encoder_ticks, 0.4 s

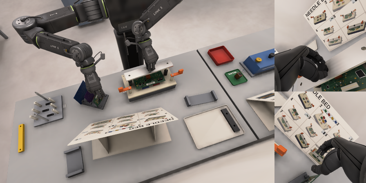R joints 121 76 -120 129 64 -64 60, 468 -282 191, 0 0 -100, 100 0 0, 36, tips 13 15 105, 20 64 105, 6 64 105, -9 34 55, -18 33 50. L joints 130 6 -121 126 78 -69 129, 405 -12 181, 0 0 -100, -98 -18 -1, 18, tips 12 -23 104, 21 -52 106, 5 -54 106, -9 -36 47, -18 -35 43. Torso joints 738. Base. Camera 841 -171 794, -46 8 -89, 30 95 -7
3424,2910,686,3518,2779,1322,2727,36,13,15,105,20,64,105,6,64,105,-9,34,55,-18,33,50,3532,2114,674,3478,2933,1263,3521,18,12,-23,104,21,-52,106,5,-54,106,-9,-36,47,-18,-35,43,738,0,0,2048

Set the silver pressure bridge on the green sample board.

3424,2911,686,3520,2778,1322,2728,36,13,15,105,20,64,105,6,64,105,-9,34,55,-18,33,50,3497,2089,657,3477,2895,1262,3563,3,14,-42,98,18,-41,102,5,-44,102,-9,-35,47,-18,-35,43,738,0,0,2048
